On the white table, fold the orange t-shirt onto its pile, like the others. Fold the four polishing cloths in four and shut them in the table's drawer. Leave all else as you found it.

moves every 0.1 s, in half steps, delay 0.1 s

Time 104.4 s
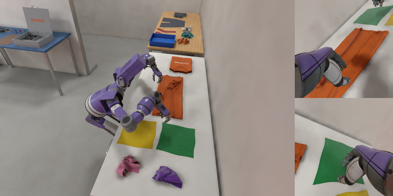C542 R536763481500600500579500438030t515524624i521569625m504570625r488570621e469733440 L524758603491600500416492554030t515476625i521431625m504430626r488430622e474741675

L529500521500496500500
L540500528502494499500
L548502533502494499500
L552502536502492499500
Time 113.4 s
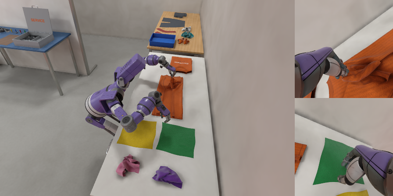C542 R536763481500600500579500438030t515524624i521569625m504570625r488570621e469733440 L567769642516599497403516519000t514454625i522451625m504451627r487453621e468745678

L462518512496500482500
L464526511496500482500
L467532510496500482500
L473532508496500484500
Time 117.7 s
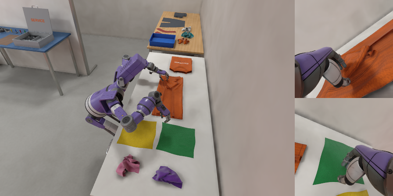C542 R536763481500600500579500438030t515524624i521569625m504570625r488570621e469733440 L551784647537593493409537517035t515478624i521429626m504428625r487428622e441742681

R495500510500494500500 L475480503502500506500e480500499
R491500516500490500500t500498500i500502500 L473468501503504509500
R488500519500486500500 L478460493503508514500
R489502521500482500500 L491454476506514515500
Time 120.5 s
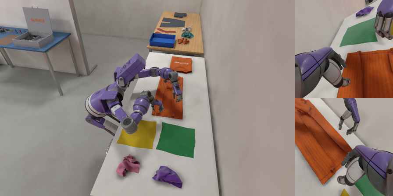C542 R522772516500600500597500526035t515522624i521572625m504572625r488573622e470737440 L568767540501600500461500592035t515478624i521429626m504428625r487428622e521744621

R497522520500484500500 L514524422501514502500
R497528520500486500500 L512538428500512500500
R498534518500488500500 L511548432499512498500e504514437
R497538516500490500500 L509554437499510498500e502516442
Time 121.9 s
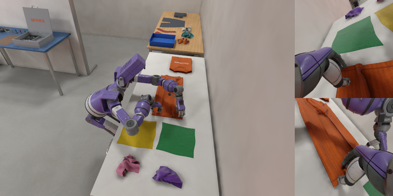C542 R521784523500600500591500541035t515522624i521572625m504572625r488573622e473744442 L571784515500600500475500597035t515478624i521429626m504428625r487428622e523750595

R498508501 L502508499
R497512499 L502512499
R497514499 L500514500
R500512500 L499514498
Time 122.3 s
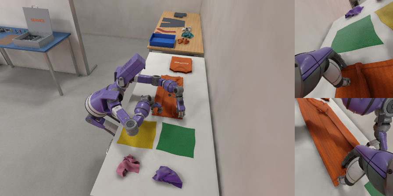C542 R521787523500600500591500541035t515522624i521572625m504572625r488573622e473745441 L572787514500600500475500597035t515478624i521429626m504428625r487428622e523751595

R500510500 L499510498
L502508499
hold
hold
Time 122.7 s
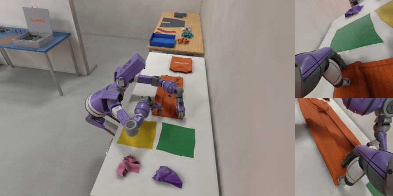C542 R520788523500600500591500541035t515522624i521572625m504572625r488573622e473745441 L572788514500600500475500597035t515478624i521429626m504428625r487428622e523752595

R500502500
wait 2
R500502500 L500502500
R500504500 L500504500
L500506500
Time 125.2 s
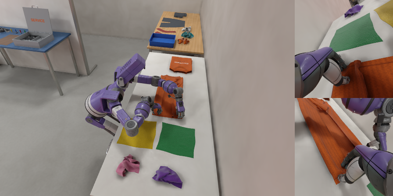C542 R521789523500600500591500541022t515528625i521565625m504565625r488565622e473746442 L571789515501600500475500597023t515473625i521433625m504436625r487436622e523753596

R503506503t500507499i500495500m500495500r500495500 L500508506t500495500i500504500m500505500r500505500
R505506502i500495500m500495500r500495500 L501508508t500495500i500504500m500505500r500505500
Rt500505500i500495500m500495500r500495500 L501508508t500494499i500504500m500505500r500505500
R503506501t500504500i500495500m500495500r500495500 L500508506t500494499i500505500m500505500r500505500
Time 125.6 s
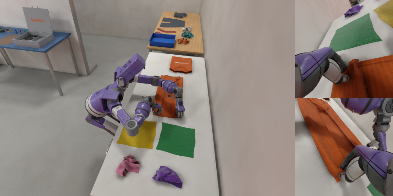C542 R522789524500600500591500541012t515533624i521560626m504560625r488559622e474746442 L571789516501600500475500597014t515468625i521437625m504441625r487442622e523753597

R505506502t500505500i500495500m500495500r500495500 L500508506t500494500i500505500m500505500r500505500
R505506502t500506500i500494500m500495500r500495500 L500508506i500505500m500505500r500506500
R505506502t500507500i500494500m500495500r500495500 L500508506t500495500i500506500m500505500r500506500
Rt500504499i500494499m500495500r500495500 L501508508t500493500i500506500m500506500r500506500
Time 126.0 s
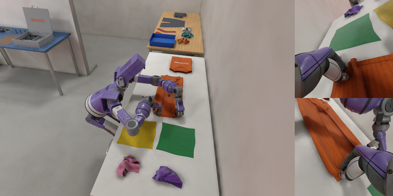C542 R523789524500600500591500541004t515535626i521554626m504555625r487553622e475746443 L571789517501600500475500597006t514465625i521441626m504446626r487448622e523753598

R503506501t500502499i500493499m500495500r500495500 Lt501492499i500507499m500506499r500505500
Ri500494499m500495500r500495500 Lt501490499i500508499m500507499
Rm500494500 Lt501492498i500505499m500503499r500502499
Rt501514496i500495498m500497498 Lt503477492i499513495m501507496
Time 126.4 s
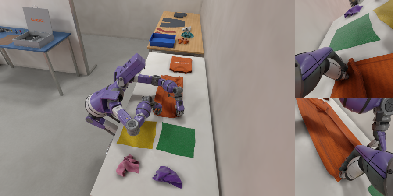C542 R523789524500600500591500541000t515535625i521548625m504550626r487547622e475746443 L571789517501600500475500597002t514464626i521444627m504449627r487452622e523753599

Rt503529489i499488495m500494496 Lt504463484i498521491m501512494
Rt505541480i498481490m501491494 Lt506457478i498525488m501514492
R502504499t505540480
hold
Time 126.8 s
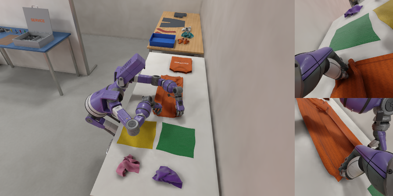C542 R523789524500600500591500541000t514541624i522548625m505549625r487546622e475746443 L571789518501600500475500597000t515462626i521446626m507448627r487452622e523753599

hold
hold
Ri497479489m499489494
hold
R501498502500498500500 L501504502
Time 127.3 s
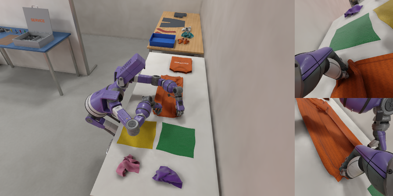C542 R523789524500600500591500541000t514542624i522549625m504550625r487547622e475746443 L571789518501600500475500597000t515462626i521446626m509448627r487452622e523753599

R501488504 L501494504
R502474506i497481490 L503480508
R502462510502498499500 L504464511
R502452516502496499500 L503452514
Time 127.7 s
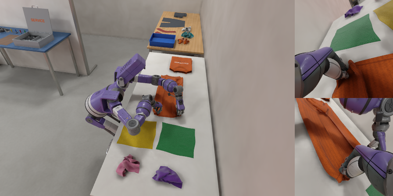C542 R523784526500600500591500542000t512546623i521546624m503551625r487547622e476744444 L572785519500600500475500597000t515462626i521446626m509447627r487452622e523751599

R503446520t507532482m503487493 L504448516501502502500
R505444524500498500500 L506446521
R505446526500496500500m503487494 L506448523
R505450526500496500500 L507452525
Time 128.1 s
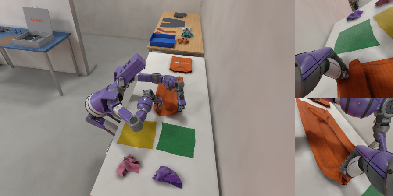C542 R524773530500600500590500544000t512548622i521546624m502551626r487547622e481738448 L573773523500600501476499597000t515462626i521446626m509447627r487452622e523746600

R504452528500496500500i497481490 L506452528
R505456532500496500500e524468530 L507454531
R507456536500494500500t506530483m499484491e524464530 L506454534
R506456540 L507458536
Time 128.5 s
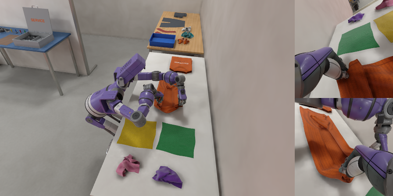C542 R525763537500600500588500547000t513548622i521545624m506554628r487547622e486732454 L574763530500600500476499597000t515462626i521446626m509447627r487452622e523740603

R507456542500496500500 L509460541
R508458546500494500500 L510458545e494472524
R509462548 L508460546
R506466547501496497500 L508466546
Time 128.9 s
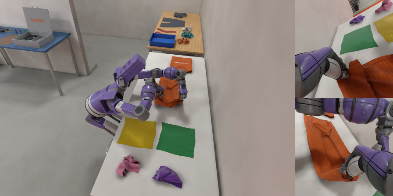C542 R527754547499600500587500550000t512549622i521544623m507556629r487547622e491725463 L576755539500600501476499597000t515462626i521446626m509447627r487452622e522735607

R508472544501496497500 L510470543
R506478534 L508478533
R505484526500498500500 L505484526
R503492514i498485491 L501492515
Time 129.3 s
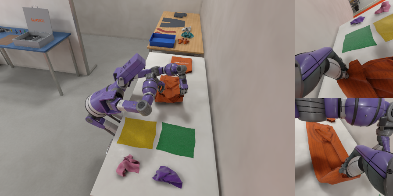C542 R528749554500600500586500552000t512549622i521542623m507557629r487547622e495722470 L577750547500600501476499597000t515462626i521446626m509447627r487452622e522733610

R500498506 L502496506
Ri498486492
L499500498
hold
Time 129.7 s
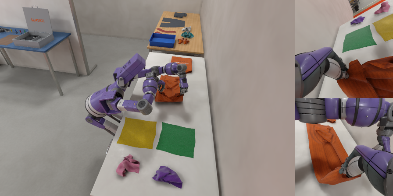C542 R528748555500600500585500552000t511549622i520541622m507557629r487547622e495722470 L578749547500600501476499597000t515462626i521446626m509447627r487452622e522732610

hold
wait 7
R498500501 L502500499
R495500504 L506502500500498500500
R488500509 L512502498
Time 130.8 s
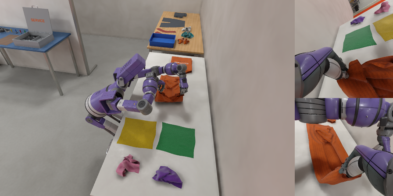C542 R528748556500600501585500552000t511549622i520542622m507557629r487547622e495722470 L578749547500600501476499597000t515462626i521446626m509447627r487452622e522732609

R483502511 L518504496500496500500
R481502511 L519504495
R481502513 L520506497499496498500
R481502513 L518506498
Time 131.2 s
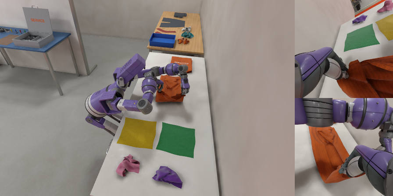C542 R524749558500600500585499552000t511549622i520542622m507557629r487547622e496721472 L582750546500600500473500596000t515462626i521446626m509447627r487452622e522731605

R483502513499500503500 L518504498500498500500
R488502509 L513502495500498500500
R491502505 L508502497
L504502499
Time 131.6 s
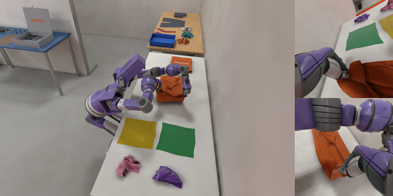C542 R521749560499600500585501552000t511549622i520542622m507557629r487547622e496720474 L585751546500600500472500596000t515462626i521446626m509447627r487452622e522731602

R499500503 L502500499
hold
hold
hold
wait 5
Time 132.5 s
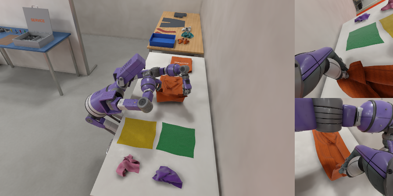C542 R521749560499600500585501552000t511549622i520542622m507557629r487547622e496720474 L585751546500600500472500596000t515462626i521446626m509447627r487452622e522730601

hold
B500502500
B500505500
B500509500
B501512500
B501516500
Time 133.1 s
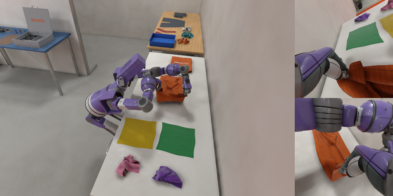C542 R521749563499600500585501552000t511549622i520542622m507557629r487547622e497720477 L585751548500600500472500596000t515462626i521446626m509447627r487452622e522730605

B501519499
B501523499
B501526500
B501529500
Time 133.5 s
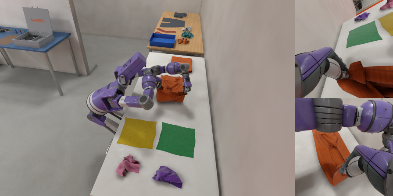C542 R523749571499600500585501552000t511549622i520542622m507557629r487547622e499720486 L587751556500600500472500596000t515462626i521446626m509447627r487452622e524730614

B501532499
B502533499
B502535500
B502536500
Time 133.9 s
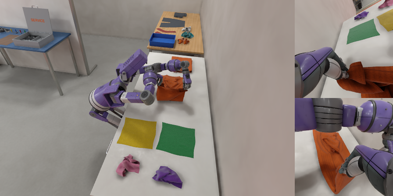C542 R526749584499600500586501552000t511549622i520542622m507557629r487547622e501720500 L590751569500600500472500596000t515462626i521446626m509447627r487452622e527730627

B501538499
B501539499
B502540499
B502540500
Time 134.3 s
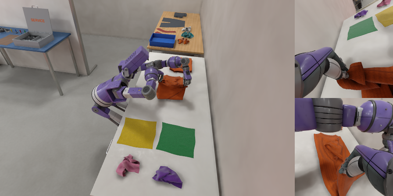C542 R529749600499600500586501552000t511549622i520542622m507557629r487547622e504720516 L593751585500600500472500596000t515462626i521446626m509447627r487452622e530730643

B502539500
B502539499
B502538499
B501537499
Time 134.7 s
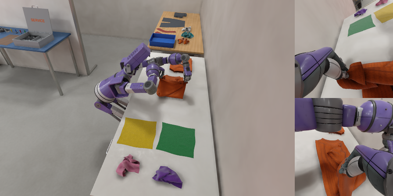C542 R532749616499600500586501551000t511549622i520542622m507557629r487547622e507720532 L596751601500600500473500596000t515462626i521446626m509447627r487452622e534730660

B501535500
B501532500
B501531500
B501527499
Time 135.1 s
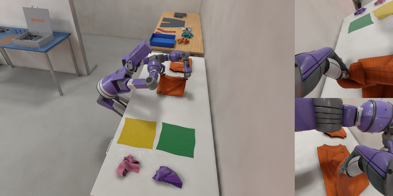C542 R535749631499600500586501551000t511549622i520542622m507557629r487547622e510720546 L599751616500600500473500596000t515462626i521446626m509447627r487452622e536730673

B502525499
B501522500
B501519500
B501516500
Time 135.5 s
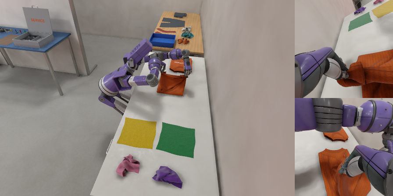C542 R537749641499600500586501551000t511549622i520542622m507557629r487547622e512720555 L601751626500600500473500596000t515462626i521446626m509447627r487452622e538730683

B501512499
B500508500
B500504500
hold
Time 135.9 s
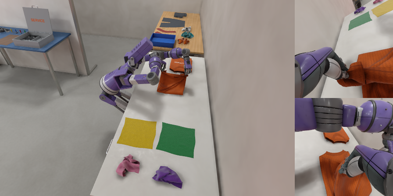C542 R538749645499600500586501551000t511549622i520542622m507557629r487547622e513720559 L602751630500600500473500596000t515462626i521446626m509447627r487452622e539730686

hold
hold
hold
hold
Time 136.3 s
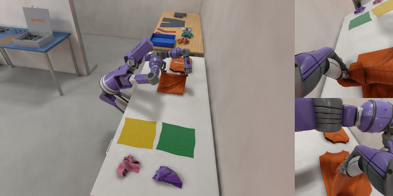C542 R538749645499600500586501551000t511549622i520542622m507557629r487547622e513720559 L602751630500600500473500596000t515462626i521446626m509447627r487452622e539730686

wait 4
R500504506 L500504504498500501500
R503510514498500501500 L502510510496500501500
R505518524 L502518516492500501500
R505522530496500500500 L503524520490500502500
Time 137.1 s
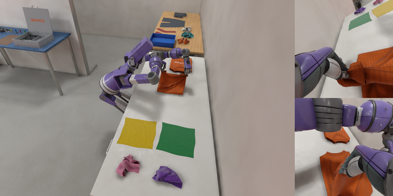C542 R539751648499600499586501551000t511549622i520542622m507557629r487547622e514720562 L602753632499600497473503596000t515462626i521446626m509447627r487452622e540733690

R507530536496500500500 L505528524488498502500
R506534538494500500500 L503532525488498502500
R507538536 L503536525486500503500
R505540532496498500500 L502538523486500503500
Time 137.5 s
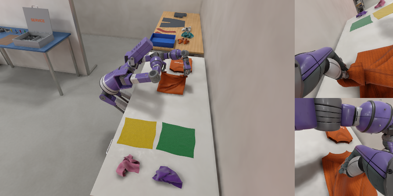C542 R540758655499600495586503551000t511549622i520542622m507557629r487547622e518721570 L603760636498599488472511595000t515462626i521446626m509447627r487452622e540741698

R503542526494498500500 L501540521486500503500
R505542524494500500500 L501540519486500503500
R504544522494500500500 L502540518486500503500
R503544520492500503500 L502542516486500503500
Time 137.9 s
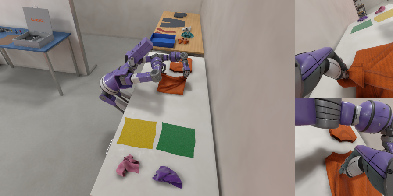C542 R541767661499600491585506552000t511549622i520542622m507557629r487547622e521724576 L603768640496598478472520594000t515462626i521446626m509447627r487452622e539750705

R504548518492500503500 L501544515484500504500
R504548516494500500500 L501544515484500504500
R501546515494500500500 L500542513486500503500
R502540510494500500500 L499536509488500502500
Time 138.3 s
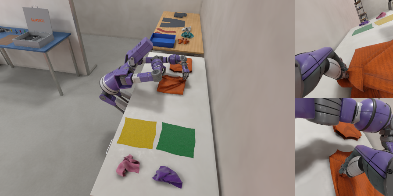C542 R541777664497599485585510551000t511549622i520542622m507557629r487547622e523728582 L603777643494594468471529591000t515462626i521446626m509447627r487452622e537758709

R502530506 L500528506492500501500e493518511
R501520504498500501500 L501520504494500500500e495508510
R499512503 L501510502e498504505
R500504500 Le500504500
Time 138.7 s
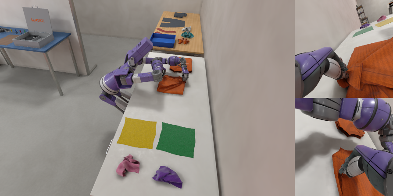C542 R542782665497599483585512551000t511549622i520541622m507557629r487547622e523730584 L603782644493593463471534590000t515462626i521446626m509447627r487452622e536761711

hold
hold
hold
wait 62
R501502502 L496500501
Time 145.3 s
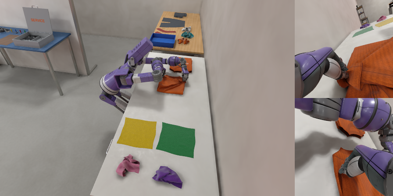C542 R542782665497599483585511551000t511549622i520541622m507557629r487547622e523730584 L603782644493593463471534590000t515462626i521446626m509447627r487452622e536761710

R502502506 L494502502
R505504513 L491502503503500501500
R506506517 L487502505504500500500
R506506517 L485504506
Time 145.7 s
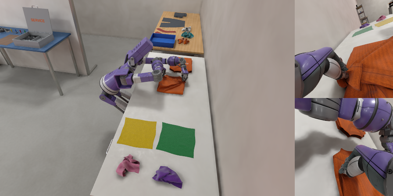C542 R543783667497599483585512551000t511549622i520541622m507557629r487547622e524731586 L601782644493593465471532590000t515462626i521446626m509447627r487452622e535762713

R506506517 L485504506504500499500
R505504513 L489502504
R503502509 L492500503
L496502501501500502500
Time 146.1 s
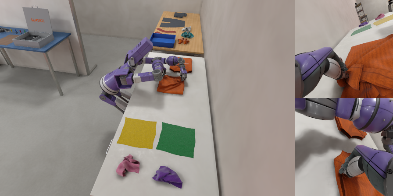C542 R544784670497599483585512551000t511549622i520541622m507557629r487547622e524731589 L599782645494594466471531591000t515462626i521446626m509447627r487452622e534763716

hold
R500500500 L500500500
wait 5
Rt508526485i498488493m498481490r500502500 Lt504461480i498521490m496514493r500499500
Rt506509494i500503500m498492494r500508500 Lt502478490i499506497m496505496r500491501
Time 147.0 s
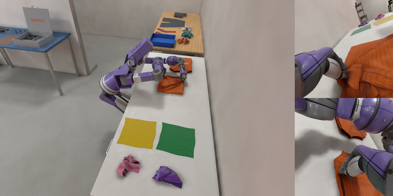C542 R544784670497599483585511551000t511549622i520541622m507557629r487547622e524731589 L599782645493594467471530591000t515462626i521446626m509447627r487452622e534763715

Rt504485501i501520503m498510498r499518501 Lt500504497i500490500m497489498r499480502
Rt504474503i501530504m499514497r499522501 Lt500517499i499487499m499478500r500479500
Rt505469505m499514497r501514500 Lt501520499i500483499m499481499r501485499
Rt504475504i500517502r501509499 Lm499489499r501492498
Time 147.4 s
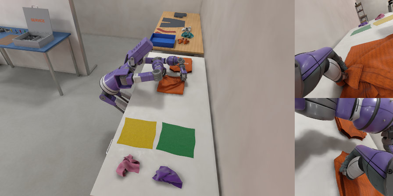C542 R544784670497599483585511551014t513536623i521561625m505567626r487565623e524731589 L599782645493594467471530591019t515469624i521437625m504433626r487433623e534763715

Rt501491501i500506500m499503500r501505499 Lt500506500i500493500m500498499
Rt500499499 Li500499500m500501500
Rt500502500
Lt500499500
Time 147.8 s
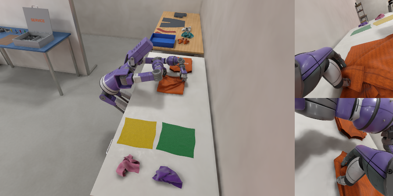C542 R544784670497599483585511551036t515522625i521572626m504572626r488572622e524731589 L599782645493594467471530591036t515479624i521428625m504428625r487428621e534763715

hold
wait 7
R501490504 L502490506502500499500
R502478506502500499500 L503478509506500498500
R500464506506500498500 L504464516509498497500
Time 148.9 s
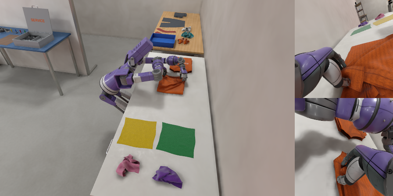C542 R544782671497599484585511551035t515522625i521572626m504572626r488572622e524730590 L599780646494595468471529591035t515478624i521428625m504428625r487428621e535761716

R500454506508500499500 L504456516512498498500
R501450502508500499500 L502452512515496499500
R501454497508500499500 L501454502515496499500
R498458488508498499500 L498456494516496496500
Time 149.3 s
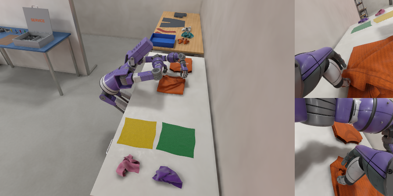C542 R544772671498599490585507551035t515522625i521572626m504572626r488572622e523727588 L600771649496597477469520593035t515478624i521428625m504428625r487428621e536754715

R495464476506496500500 L496460484514494497500
R494466462506496498500 L493462475514494497500
R492468450506498498500 L490466467515494499500
R490472438506498500500 L489470459515494499500e507462474
